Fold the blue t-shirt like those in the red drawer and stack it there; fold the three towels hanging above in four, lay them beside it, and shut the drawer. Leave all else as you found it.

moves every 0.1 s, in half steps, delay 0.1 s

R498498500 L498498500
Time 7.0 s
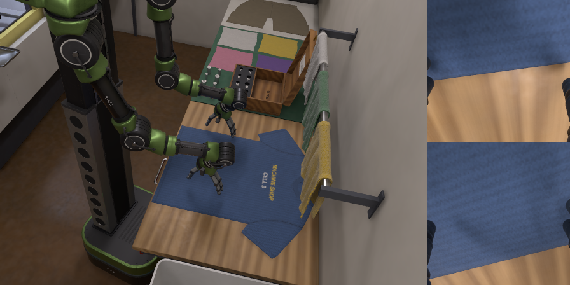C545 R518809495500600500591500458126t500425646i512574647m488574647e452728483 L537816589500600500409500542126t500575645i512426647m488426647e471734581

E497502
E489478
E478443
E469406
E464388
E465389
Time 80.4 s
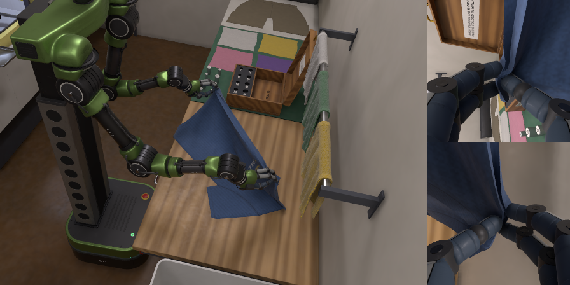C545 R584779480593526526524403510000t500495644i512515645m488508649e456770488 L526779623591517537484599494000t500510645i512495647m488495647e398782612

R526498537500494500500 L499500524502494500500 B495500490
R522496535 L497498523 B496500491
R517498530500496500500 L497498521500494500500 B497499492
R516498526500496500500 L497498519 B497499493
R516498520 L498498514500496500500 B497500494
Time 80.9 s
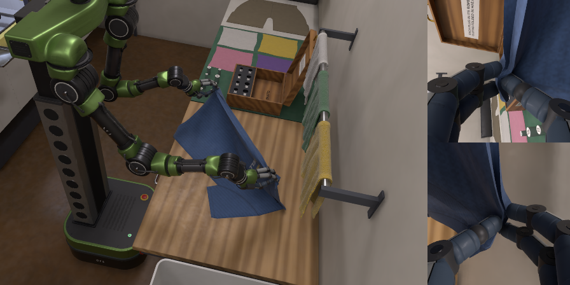C545 R584779480593526526524403510000t500495644i512515645m488508649e455767487 L527779624591517537484599495000t500510645i512495647m488495647e398782611

R511498516 L498498513 B498500496
R506498513500498500500 L498498511 B499500497
R504498511 L498500509500498500500 B499500498
hold
hold
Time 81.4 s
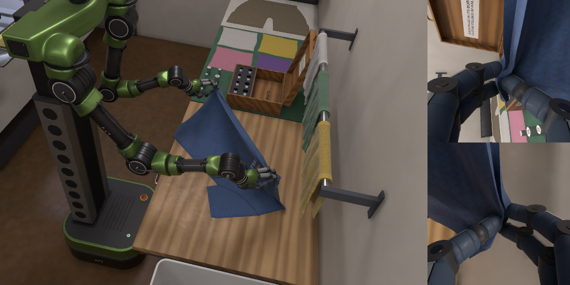C545 R585779481593526527524404510000t500495644i512515645m488508649e455766487 L527779624591517537484599495000t500510645i512495647m488495647e398782610

hold
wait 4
R495490493500502500500 L506490497500502500500
R491478483502504498500 L513478491500504498500
R487466472502506498500 L524464487500508498500
R483456465501508496500 L531456482500510498500
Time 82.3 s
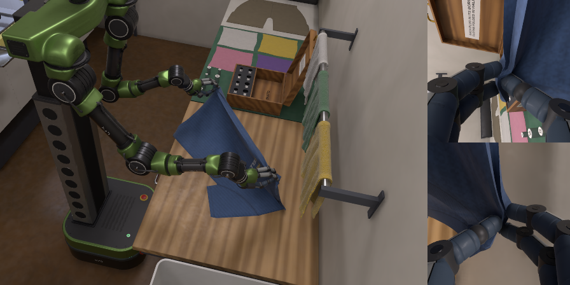C545 R584777480593526526524403510000t500495644i512515645m488508649e455766487 L528778624591517537484599495000t500510645i512495647m488495647e399782610

R482446457503508495500 L541446480500512498500
R481442453503510495500 L548442477500514498500
R483440452503510495500 L552438476500514498500
R483438454501510496500 L554438475500514498500
R485438456501510496500 L555438477500514498500
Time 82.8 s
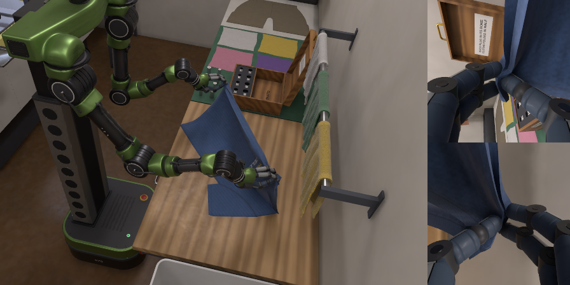C545 R581766471595523520522403506000t500495644i512515645m488508649e454766484 L538766619595516528485599496000t500510645i512495647m488495647e412784609

R486438458501510496500 L555438477500514498500
R486438460501512496500 L555440477500514498500
R487438462501512496500 L555440477500512498500
R489438465501510496500 L555438477502512498500
R489438465502510498500 L555438479502512498500
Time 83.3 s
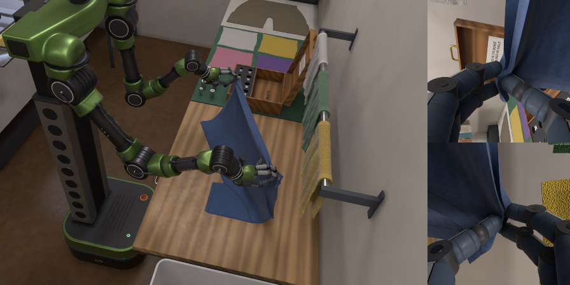C545 R579753462597520513519402504000t500495644i512515645m488508649e455765481 L550753613597515519485599497000t500510645i512495647m488495647e431784608

R490438467502510498500 L557438479500514498500
R490438469502510498500 L557438479500514498500
R490438471501510496500 L555438479500512500500
R493438473501510496500 L555438481500512500500
R493438475500510498500 L555438481500512500500
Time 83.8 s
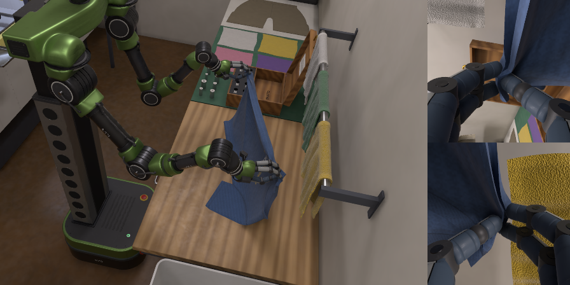C545 R577741455598518506518402502000t500495644i512515645m488508649e458762478 L562741608599514510486599499000t500510645i512495647m488495647e450780607

R495440474500510498500 L557440481500512500500
R496440476500510498500 L557440481500512498500
R498440478502510498500 L557440481500512500500
R500440480502510498500 L559440481500512500500
R500440480502510498500 L559440481500510500500
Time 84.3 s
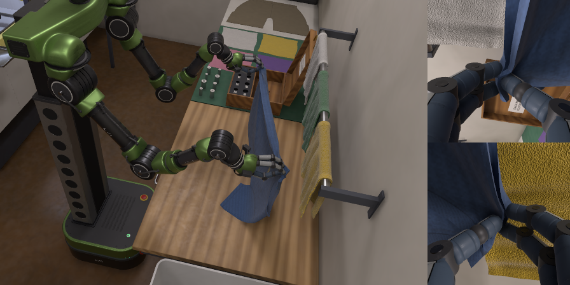C545 R577729450599517499517401500000t500495644i512515645m488508649e462757475 L575729604599514501486599500000t500510645i512495647m488495647e467773606

R502442479500510498500 L559442481500510500500
R504442479500510498500 L559442479500510498500
R506442480500508498500 L559442479500510498500
R507442482500508498500 L559442479500510500500
R507444482500508498500 L561444478500510500500
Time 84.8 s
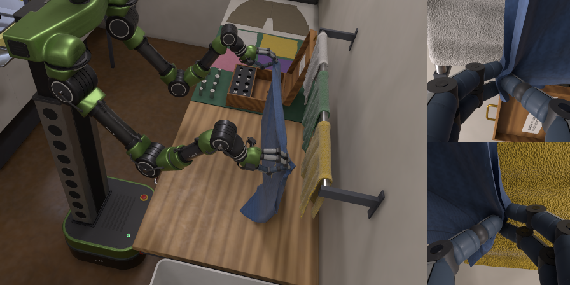C545 R578717445599515492515401499000t500495644i512515645m488508649e467751473 L588717599599514494486599501000t500510645i512495647m488495647e482762605

R509444484500510498500 L561444480500510500500
R509444484500510498500 L561444480500510498500
R510444486500510498500 L559442481500510498500
R510444486502508498500 L559444481500510500500
R512444488502508498500 L559444481500510500500
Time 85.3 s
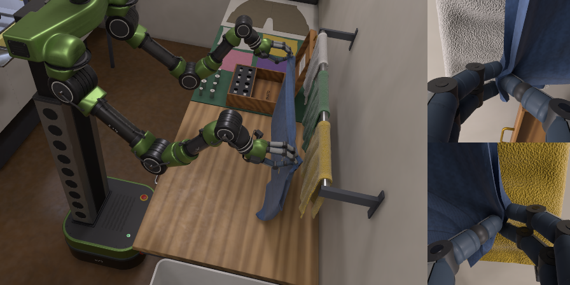C545 R581706442598514486514401498000t500495644i512515645m488508649e472744471 L602706594598514487486599501000t500510645i512495647m488495647e494750605

R512446488500508500500 L557446481500510500500
R510450490500508500500 L552452484
R509458492 L542460488500506500500
R505468495500504498500 L533468490
R502480498 L517478495500504498500
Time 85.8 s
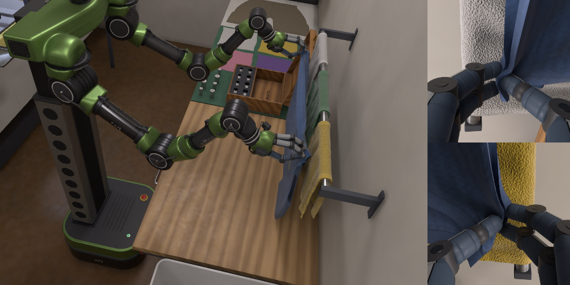C545 R583696439597514481514401497000t500495644i512515645m488508649e477735470 L613696591597514481486599502000t500510645i512495647m488495647e503736604

hold
R498494500500502500500 L500494500
hold
hold
hold
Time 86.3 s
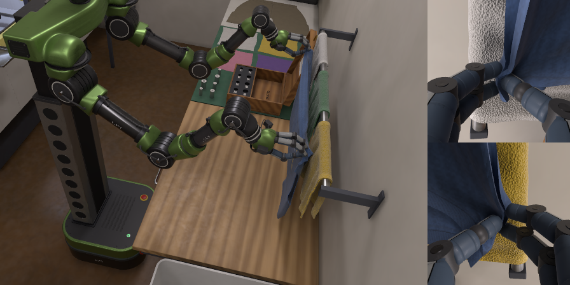C545 R584694439597514480514401497000t500495644i512515645m488508649e478733470 L615694590597514480487599502000t500510645i512495647m488495647e505733604

hold
hold
R496498499 L494496499
R495498497
hold
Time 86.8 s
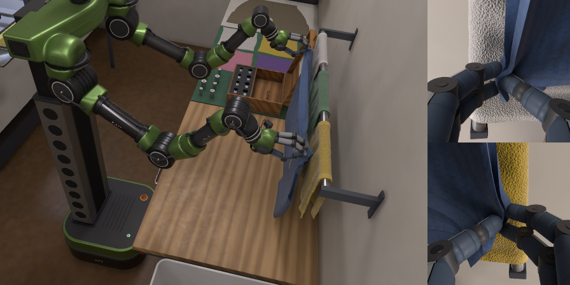C545 R584694439597514480514401497000t500495644i512515645m488508649e478733470 L615694590597514480487599502000t500510645i512495647m488495647e505733604

R496498499
hold
hold
hold
hold
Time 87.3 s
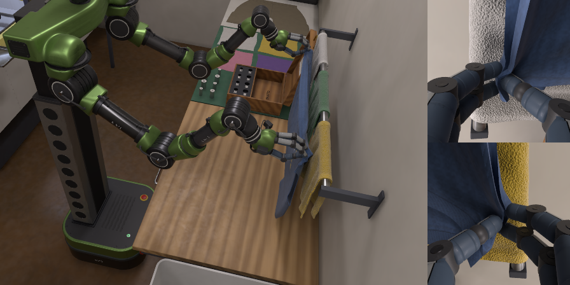C545 R584694438597514480514401497000t500495644i512515645m488508649e478733470 L615694590597514480487599502000t500510645i512495647m488495647e505733604

hold
hold
hold
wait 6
R492506501 L495508505502500500500
R488516500 L491518508
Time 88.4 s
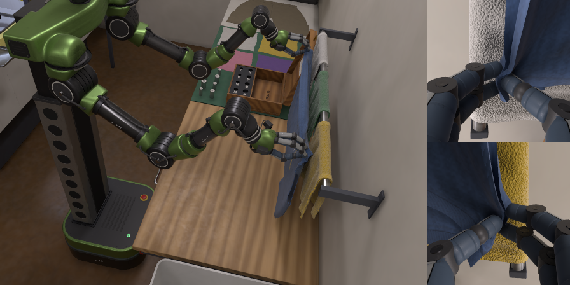C545 R584694439597514480514401497000t500495644i512515645m488508649e478733470 L615694590597514480487599502000t500510645i512495647m488495647e505733604

R482530501 L485532509
R476540503 L479540508
R470550504 L471550508
R464556505 L465556507
R460558506 L459558508500500502500
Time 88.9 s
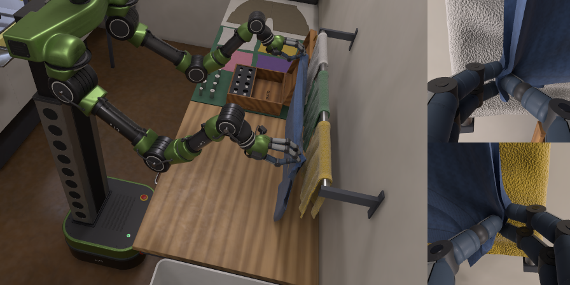C545 R580702439597514480514401497000t500495644i512515645m488508649e475740471 L611702591597514480487599503000t500510645i512495647m488495647e502739605

R455556509 L455556509
R451552509 L451554511500498502500
R449550512500500502500 L449552512
R447550512 L447550512500498502500
R447548512501500504500 L447548512
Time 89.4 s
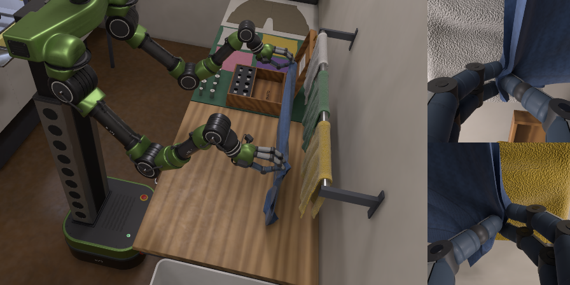C545 R571714441597514480514401497000t500495644i512515645m488508649e466752473 L602714593597515481485599503000t500510645i512495647m488495647e493751606

R445548510 L445548512501500504500
R445546510501502504500 L445548510
R443548511 L445546510501498504500
R443546511 L443546511
R443546511500502502500 L443546511502498502500
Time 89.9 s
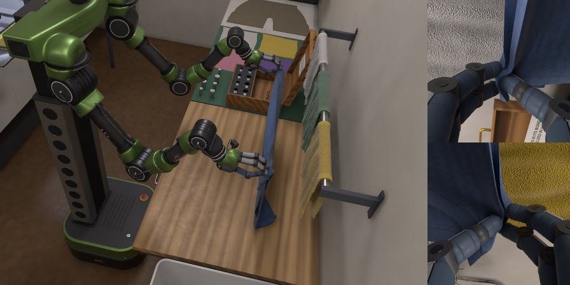C545 R560724443596517479516401497000t500495644i512515645m488508649e457761476 L591724595597517481483599503000t500510645i512495647m488495647e484761607

R445546510501502504500 L443546511502498502500
R445546510 L445546512503498504500
R445546510501502504500 L445546512501498504500
R445546510 L445546512
R445546512501502504500 L445546510501498504500
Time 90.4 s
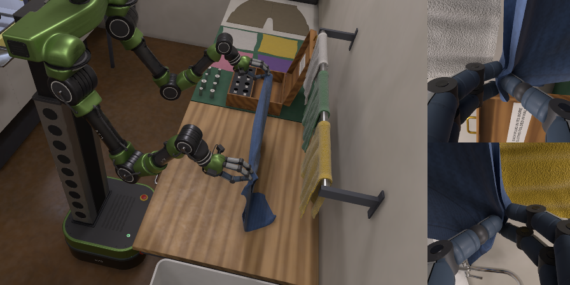C545 R550733445596519478518402496000t500495644i512515645m488508649e447770480 L581734597597519483481598504000t500510645i512495647m488495647e472770607

R443546513501502504500 L445546510
R443546513501502504500 L445546510501498504500
R445548510501502504500 L445546512501498504500
R445548510501502504500 L445546512501498504500
R445548510501502504500 L445548512503498506500
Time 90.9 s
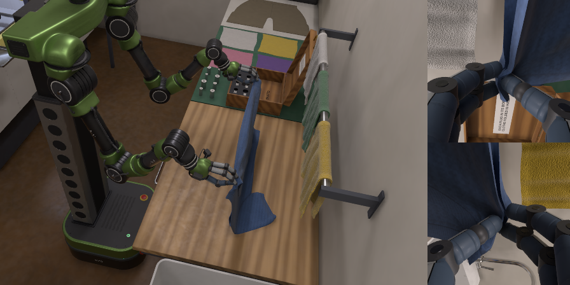C545 R537745448595521477521402496000t500495644i512515645m488508649e435777484 L569745600596522484478598504000t500510645i512495647m488495647e460776608

R445546510501504506500 L445548510503498506500
R447546510501504506500 L445546510503496506500
R447546510499504506500 L445546510501496506500
R445548510499502506500 L445546510501496506500
R445546510501502506500 L445548512501498506500
